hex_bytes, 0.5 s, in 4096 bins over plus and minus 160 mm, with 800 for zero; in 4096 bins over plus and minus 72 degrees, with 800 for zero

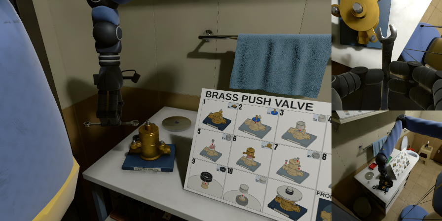R -172 308 588, -3 99 -16, -4 -16 -99, 6, tips 0 -16 158, 15 13 160, -15 13 160. Camera 1276, -2 42 91, 100 4 0

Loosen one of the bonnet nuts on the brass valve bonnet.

7DD7B1ABD800800800FFF800800800800800800800800800
